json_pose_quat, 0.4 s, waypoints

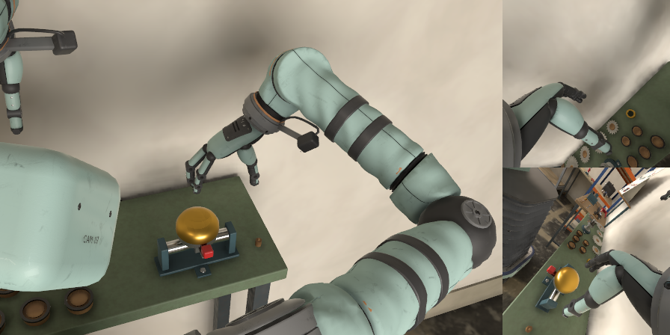R 429 -315 1035, 0 0 -100, 13 99 0, 76, tips 13 -5 104, 17 83 106, 3 84 105. L 437 -49 1233, 0 0 -100, -100 0 0, 81, tips 13 10 103, 18 -89 104, 3 -90 105. Camera -179 -91 1668, 67 -29 -68, -34 -94 7
{"right": {"position": [0.429, -0.315, 1.035], "rotation": [0.000, 0.067, 0.998, -0.002], "gripper": 0.076, "thumb": [0.013, -0.005, 0.104], "index": [0.017, 0.083, 0.106], "middle": [0.003, 0.084, 0.105]}, "left": {"position": [0.437, -0.049, 1.233], "rotation": [0.000, 0.707, -0.707, -0.001], "gripper": 0.081, "thumb": [0.013, 0.010, 0.103], "index": [0.018, -0.089, 0.104], "middle": [0.003, -0.090, 0.105]}}

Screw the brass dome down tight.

{"done": true}
